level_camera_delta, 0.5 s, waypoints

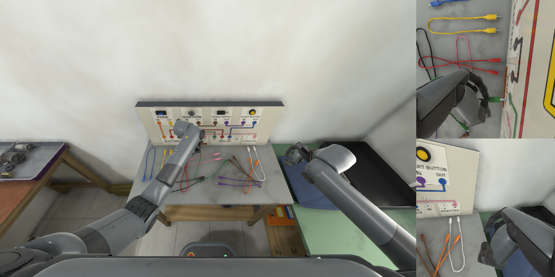R 352 533 343, -35 93 13, 58 10 81, 10, tips 17 28 108, 26 65 109, 6 44 75, -13 40 66. L -46 631 503, 61 60 53, 42 -80 42, 0, tips 17 -39 107, 25 -54 109, 6 -44 66, -13 -42 58. Base. Head 0 49. Camera 698, 0 75 66, 100 0 0

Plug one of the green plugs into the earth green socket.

R500500500500500500499t500500500i500500500m500500500r500500499 L496496508499501501500t502496498i500504498m500500500r500500500 B500500500 E501500
